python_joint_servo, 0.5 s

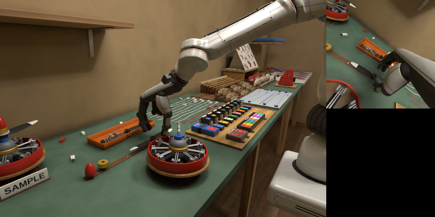R joints -37 5 112 -47 44 49, 557 291 45, 0 0 -100, 100 -1 0, 57, tips 21 27 177, 33 105 178, 9 105 178, -14 57 94, -30 56 85. Torso joints 327. Base. Camera 111 821 334, 59 -76 -29, -79 -62 1
arm.servo_j([-0.640, 0.086, 1.952, -0.828, 0.775, 0.861])
arm.gripper.move(0.057)
arm.move_thumb(0.021, 0.027, 0.177)
arm.move_index(0.033, 0.105, 0.178)
arm.move_middle(0.009, 0.105, 0.178)
arm.move_ring(-0.014, 0.057, 0.094)
arm.move_little(-0.030, 0.056, 0.085)
torso.move(0.327)
base.move(0.000, 0.000, 0.000)

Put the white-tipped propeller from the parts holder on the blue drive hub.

arm.servo_j([-0.656, 0.113, 1.957, -0.857, 0.754, 0.919])
arm.gripper.move(0.046)
arm.move_thumb(0.021, 0.032, 0.177)
arm.move_index(0.033, 0.099, 0.178)
arm.move_middle(0.009, 0.101, 0.178)
arm.move_ring(-0.014, 0.057, 0.093)
